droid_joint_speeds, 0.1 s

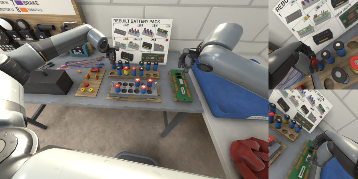R joints 52 72 -42 129 58 -80 60, 559 -172 163, 0 -1 -100, 100 9 0, 37, tips 17 20 123, 26 73 125, 6 74 125, -13 40 67. L joints 65 67 -60 81 -113 60 -142, 677 251 76, -1 0 -100, -100 -9 1, 26, tips 17 -27 123, 26 -70 124, 6 -69 124, -13 -40 65. Torso joints 547. Base. Head 9 52. Camera 125 12 496, 61 10 -78, 16 -99 0

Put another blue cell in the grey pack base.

[-0.01, 0.01, 0.01, 0.01, 0.00, 0.00, 0.00, 0.61, 0.000, 0.000, 0.000, 0.000, 0.000, 0.000, 0.000, 0.000, 0.000, 0.000, 0.000, 0.000, 0.08, 0.05, 0.04, 0.02, 0.07, 0.11, -0.04, 0.90, 0.000, 0.000, 0.000, 0.000, 0.017, -0.002, 0.000, 0.029, -0.007, 0.000, -0.001, -0.018, 0.001, 0.000, 0.000, 0.00, 0.00, 0.00]
